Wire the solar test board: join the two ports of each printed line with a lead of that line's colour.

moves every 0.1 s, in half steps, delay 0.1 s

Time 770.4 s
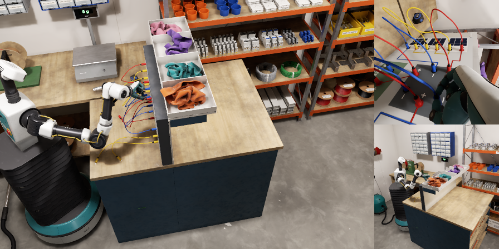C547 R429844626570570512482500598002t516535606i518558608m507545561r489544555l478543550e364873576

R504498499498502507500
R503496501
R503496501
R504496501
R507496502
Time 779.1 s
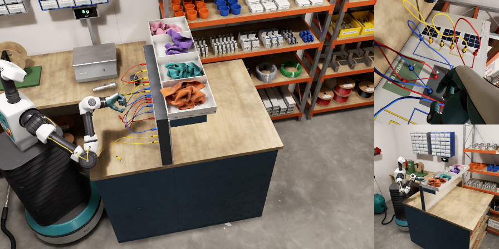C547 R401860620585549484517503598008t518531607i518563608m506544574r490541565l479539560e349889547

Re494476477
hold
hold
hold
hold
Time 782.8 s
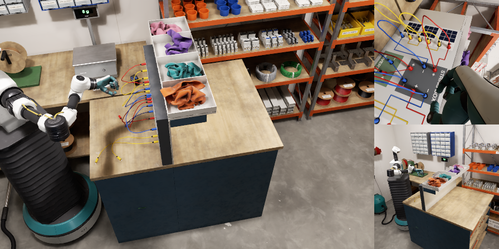C547 R393827619582553480521504598008t518531607i518563608m506544574r490540566l479539560e336795527

B475532499
B482523499
B491511499
hold
hold
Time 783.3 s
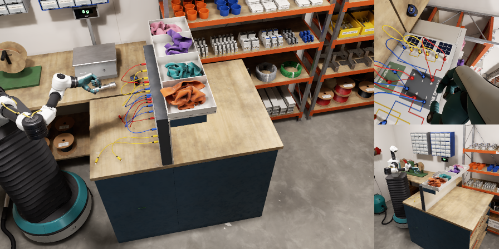C547 R371825621583552480522503598008t518531607i518563608m506544574r490540566l479539560e318797528

hold
hold
hold
hold
hold
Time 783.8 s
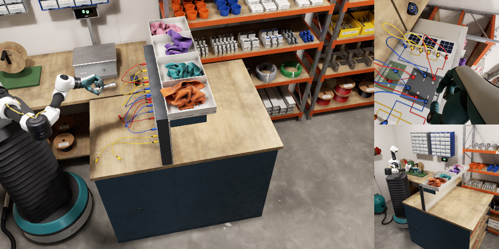C547 R374826621583553480522504598008t518531607i518563608m506544574r490540566l479539560e319795528

hold
hold
R501498504
hold
R497498503502502499500
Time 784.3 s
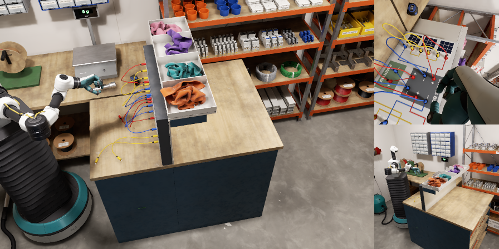C547 R374826621583553480522504598008t518531607i518563608m506544574r490540566l479539560e318796528

R501500497505506502500
R509504490508512505500
R513508484513516506500
R518514481518522508500
R521520475523528511500
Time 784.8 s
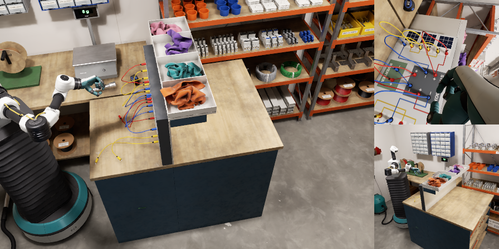C547 R375828619579556477529499596008t518531607i518563608m506544574r490540566l479539560e318800528

R521524471526532512500
R522532467528536513500
R522540462531542514500
R521548458534546517500
R517556458537550519500
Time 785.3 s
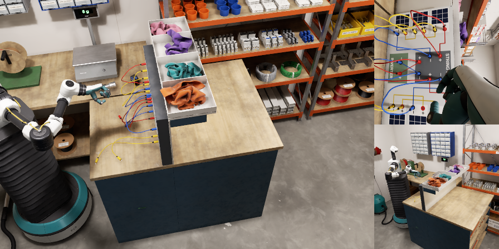C547 R380835611566570471553484583008t518531607i518563608m506544574r490540566l479539560e317814526

R510564458537552519500e481602513
R506574457535554519500e475608520
R503580461534554517500
R498584460527554516500
R492590460521552516500
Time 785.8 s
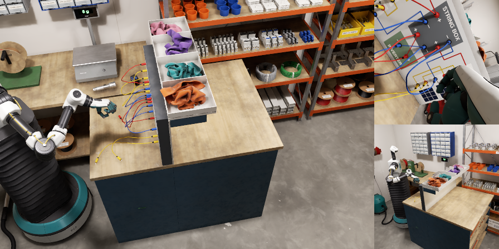C547 R383855598536590474590475537008t518531607i518563608m506544574r490540566l479539560e312839530

R486590462513548512500
R484588461505542507500
R479586461494534506500
R472586459485528505500
R465584462477524506500
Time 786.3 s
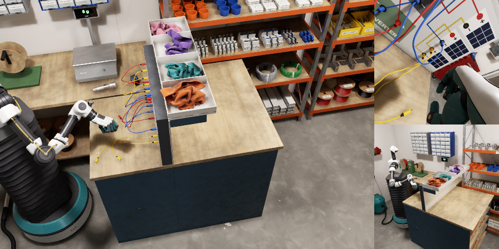C547 R379880587516595473598482495008t518531607i518563608m506544574r490540566l479539560e301863540

R459576464472518506500
R454570468469512509500
R452562473467508510500
R451554477467508510500
R451546484470506511500
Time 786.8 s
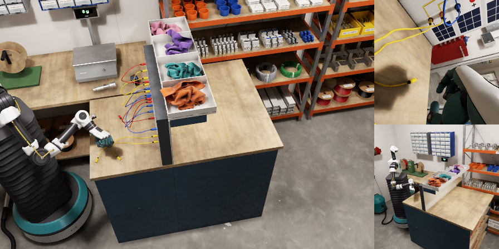C547 R369898577505588452598486484008t518531607i518563608m506544574r490540566l479539560e285878551

R454538489474504511500
R457530494478502510500
R463524497481500507500
R470516498483500506500
R477512500488502507500
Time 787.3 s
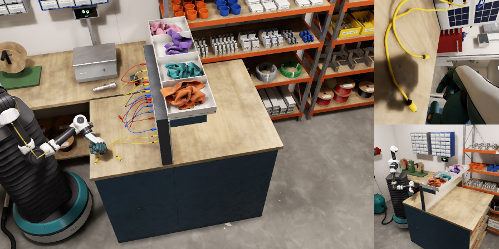C547 R356909572495573431598491484008t518531607i518563608m506544574r490540566l479539560e274885559

R485506501
R494502502498500501500
hold
hold
hold
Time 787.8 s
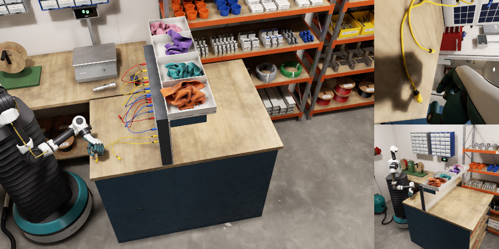C547 R353911572493568427598493484008t518531607i518563608m506544574r490540566l479539560e271886561

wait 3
R499498503
hold
hold
R499506503
R499518503
R499526503498502501500
R498528501498504501500
R499530503500504500500
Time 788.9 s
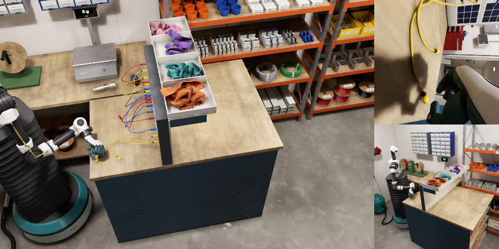C547 R353916572492568427598493483008t518531607i518563608m506544574r490540566l479539560e270887562

R499530503
R498522501
R498514501
hold
hold
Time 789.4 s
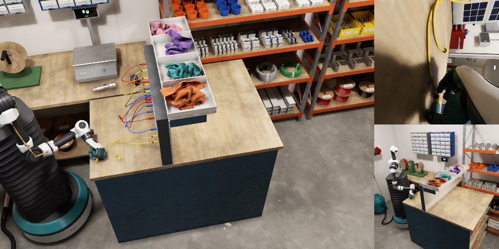C547 R353922572491568427598493481007t516531606i518563608m506544574r490540566l479539560e270887564

R500502500
Rt502499501
Rt501504501i500495500
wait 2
Ri501495500
Rt502497500i501497500
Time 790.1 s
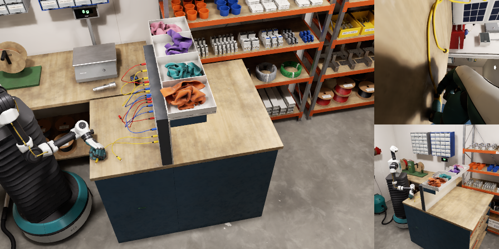C547 R353922572491568427598493481003t516534606i518560608m506544574r490540566l479539560e270887564

Rt503507496i502491495m500500499r500500499l500500499
Rt503517489i503483488m500500497r500500497l500500497
Rt504525484i505478483l501500497
R496500501i504478484m500500497r500500497
R496490501t504525483i504477483m500500497r500500497l501501498
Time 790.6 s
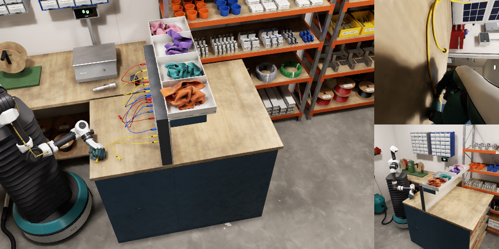C547 R353922572491568427598493481001t517535606i519558607m506544571r490540563l479539557e270887564

R494476500499498504500m500500497l501500498
R487450500499490515500t504523484i504477484m500500497r500500497l500500498
R484430502497480527500t504519488i504481487m500500497r500500497l500500498
R495426504495470538500t503515491i503484490m500500497l500500498
R513430508495464544500t502511493i502488492m500500497r500501497l500501498
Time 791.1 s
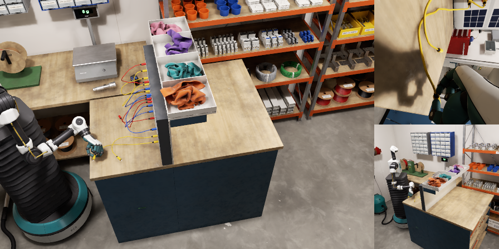C547 R351911572490566425599506491001t517535607i518558608m506544567r490540559l479540554e270886560

R535432513497460544500m500500497l500501498
R550432516498456541500l500501498
R566434518497454537500t502513492i503487492m500501498r499501499
R578432521498452535500t502516490i503485490l500501499
R585434524501450532500t502519488i504483488r499502499
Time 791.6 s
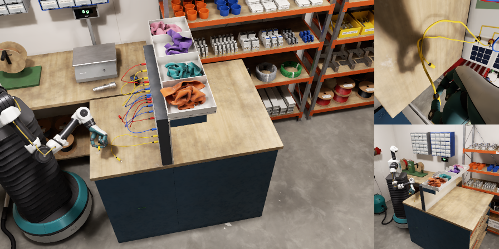C547 R363894575496560420586542527002t518534606i518558608m506544563r490541556l478541551e288879556

R594432525502446529500t502521486i504481486
R599434526503446525500t503523484i505479484
R603436524503444520500t503525482i505477482r500501500
R604442524505444515500
R604444524506442511500
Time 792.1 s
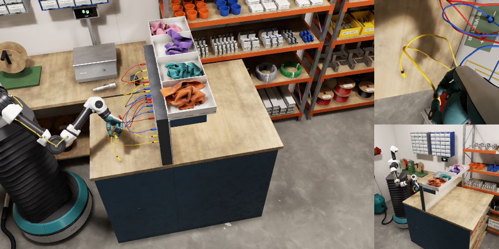C547 R390878581520563425552559562002t517535606i518558608m506545562r490543556l478542551e310866560

R602448523506440506500
R601452521508438499500
R596460518509440495500
R589468517509442488500
R582478515509442484500
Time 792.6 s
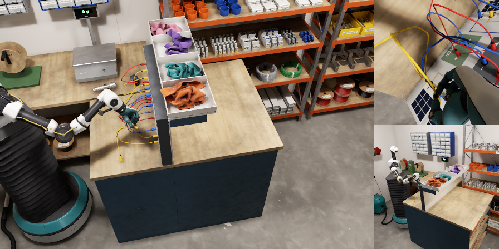C547 R418867588553568449511555583001t517535607i519558608m506545562r490543556l478542551e324852569

R572488510508444480500
R553494506506456481500
R536500504505472485500
R518500504503486490500t503524483i505478483
Rt502520487i504481487m500501499r500501499l500501499
